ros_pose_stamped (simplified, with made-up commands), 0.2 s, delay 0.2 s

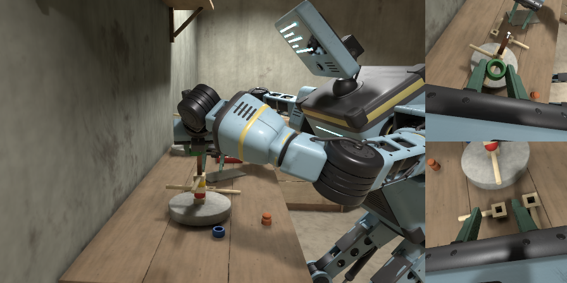R 510 -208 862, 24 73 -64, 95 -31 0, 53. L 603 64 1010, -5 -76 -64, -100 6 1, 33. Base. Camera 705 884 1225, -17 -96 -23, -98 18 0
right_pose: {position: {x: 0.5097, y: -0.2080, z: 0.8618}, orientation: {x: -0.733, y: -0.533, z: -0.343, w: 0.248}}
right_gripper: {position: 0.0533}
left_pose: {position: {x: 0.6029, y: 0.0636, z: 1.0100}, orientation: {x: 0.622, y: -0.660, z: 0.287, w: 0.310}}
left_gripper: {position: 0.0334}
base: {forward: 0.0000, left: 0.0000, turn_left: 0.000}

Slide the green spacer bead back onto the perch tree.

right_pose: {position: {x: 0.5046, y: -0.2216, z: 0.8308}, orientation: {x: -0.733, y: -0.534, z: -0.341, w: 0.247}}
left_pose: {position: {x: 0.5817, y: -0.0224, z: 1.0209}, orientation: {x: 0.622, y: -0.659, z: 0.287, w: 0.310}}
left_gripper: {position: 0.0254}
base: {forward: 0.0001, left: 0.0000, turn_left: 0.000}
